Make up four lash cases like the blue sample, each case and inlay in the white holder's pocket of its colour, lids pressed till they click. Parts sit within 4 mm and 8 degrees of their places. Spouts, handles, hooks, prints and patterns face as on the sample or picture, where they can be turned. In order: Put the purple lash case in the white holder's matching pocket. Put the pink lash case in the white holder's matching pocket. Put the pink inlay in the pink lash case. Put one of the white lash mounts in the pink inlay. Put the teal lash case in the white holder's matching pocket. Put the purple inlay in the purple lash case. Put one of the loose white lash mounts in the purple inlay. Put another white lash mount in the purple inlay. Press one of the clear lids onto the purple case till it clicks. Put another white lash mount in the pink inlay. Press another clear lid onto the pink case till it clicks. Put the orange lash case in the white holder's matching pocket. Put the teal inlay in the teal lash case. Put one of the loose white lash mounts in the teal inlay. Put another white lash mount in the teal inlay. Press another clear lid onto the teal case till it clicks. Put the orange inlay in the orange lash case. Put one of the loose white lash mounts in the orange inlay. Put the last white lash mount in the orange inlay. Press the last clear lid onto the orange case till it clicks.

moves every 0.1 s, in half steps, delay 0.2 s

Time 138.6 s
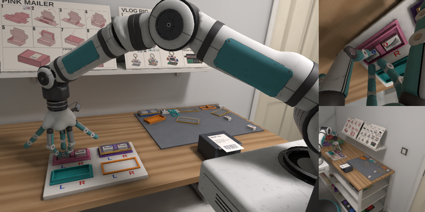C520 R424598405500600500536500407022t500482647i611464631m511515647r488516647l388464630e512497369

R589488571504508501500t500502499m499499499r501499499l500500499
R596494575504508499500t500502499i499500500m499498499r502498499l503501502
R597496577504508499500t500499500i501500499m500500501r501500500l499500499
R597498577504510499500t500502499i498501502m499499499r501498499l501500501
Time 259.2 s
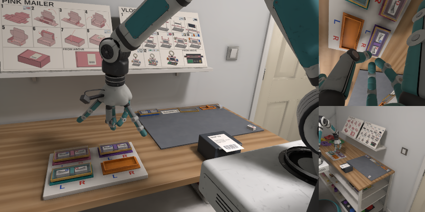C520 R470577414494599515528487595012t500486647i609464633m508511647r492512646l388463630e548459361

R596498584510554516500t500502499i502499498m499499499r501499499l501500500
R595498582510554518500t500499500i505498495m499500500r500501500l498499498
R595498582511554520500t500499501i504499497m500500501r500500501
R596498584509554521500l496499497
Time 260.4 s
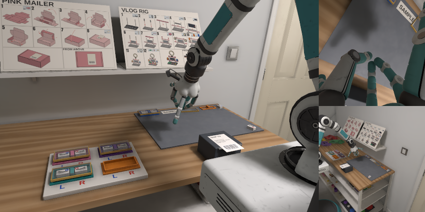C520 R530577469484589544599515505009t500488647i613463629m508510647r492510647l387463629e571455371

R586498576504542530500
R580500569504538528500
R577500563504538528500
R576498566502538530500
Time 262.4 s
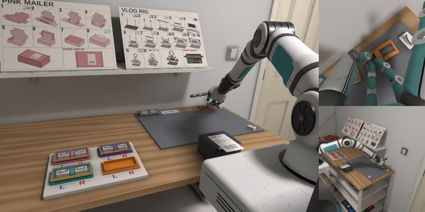C520 R580599553476569568522572434009t500488647i613463629m508510647r492510647l387463629e590504421

R500496498
hold
hold
R501502516502500500500
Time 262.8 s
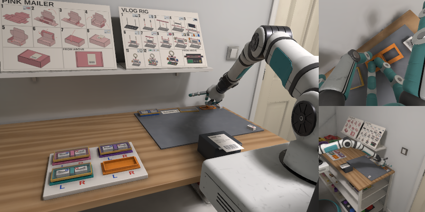C520 R579598554476569569522573435009t500488647i613463629m508510647r492510647l387463629e590506422

R503508540506500501500
R504518536
R503522514502500502500
R500514500
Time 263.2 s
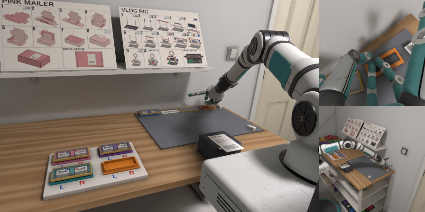C520 R579599559476568570522574436009t500488647i613463629m508510647r492510647l387463629e590511424

R499506496
R503500487495500497500r501500500
R509498474487500495500
R515496456480500494500m499501500r501501500
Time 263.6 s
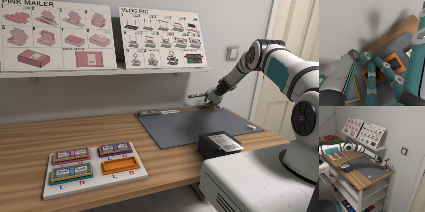C520 R579603561476567570522574437008t500488647i613463629m508510647r492509647l387463629e590516425

R519498445476500493500
R518498443474500491500
R517498447474500491500
R516498452474500491500
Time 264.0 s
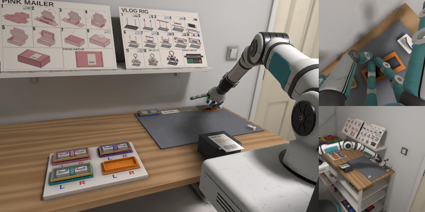C520 R582603553479576561525565428008t500488647i613463629m508509647r493509647l387463629e590509423

R517498453473500489500
R516496452473500489500
R517496447476500491500
R519498445476500491500
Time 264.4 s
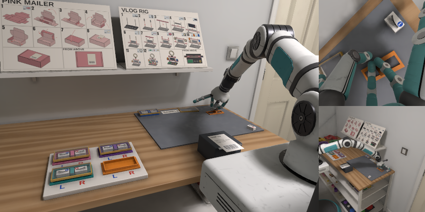C520 R586604542484588545528548417008t500488647i613463629m507510647r493509647l387463629e590504422

R519498445474500491500
R518498449474500491500
R516500452474500491500
R514500452476498491500
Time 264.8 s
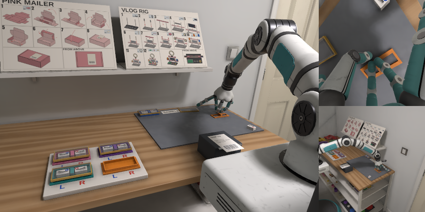C520 R590604530490596528531530410008t500488647i613463629m507510647r493510647l387463629e590501420

R514498452480498492500
R511486465487500495500
R504472483
R495466478
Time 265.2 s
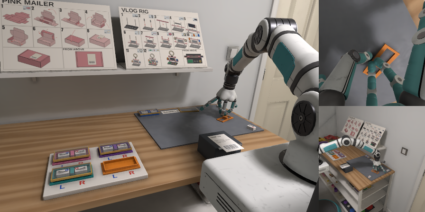C520 R594604520496599511533512406008t500488647i613463629m507510647r493510647l387463629e590500420

R487472460
R488480464
hold
R499498496
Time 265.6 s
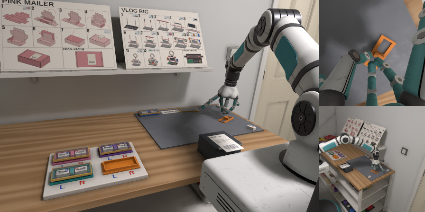C520 R593599514497600509532509406008t500488647i613463629m507510647r493510647l387463629e590492416

hold
Rt500499500m500501500r500501500
R502498498500486500500t500496500m502504500r498504500
R504498499500470498500t500492500m504506500r496506500
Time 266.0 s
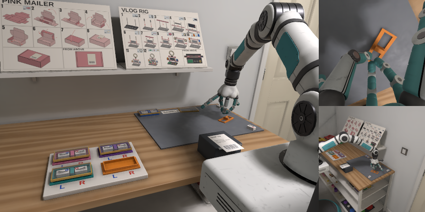C520 R592598512497600509532509406008t500488647i613463629m507510647r493510647l387463629e589490415

R506498501499450496500t500490500m506508500r494508500
R506498501499434494500t500489500m507509500r493509500
R506498501499426494500t500489500m507510500r493510500
R506498499499422494500t500491500m506508500r494508500
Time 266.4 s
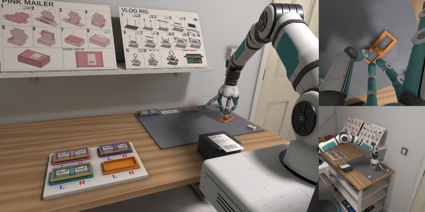C520 R593598512497600507552508415021t500481647i613463629m511515647r490515646l387463629e590491415

R506498501499420494500
R506498501499420494500
R506498499499420496500
R506498501499420496500
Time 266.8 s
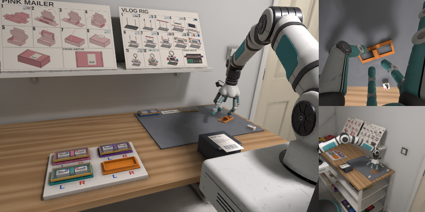C520 R594598513498600505590504456045t500469647i613463629m518524646r482524646l387463629e590493416

R506498501497420497500
R506498499497422497500
R508498500497424497500
R508502498498426498500
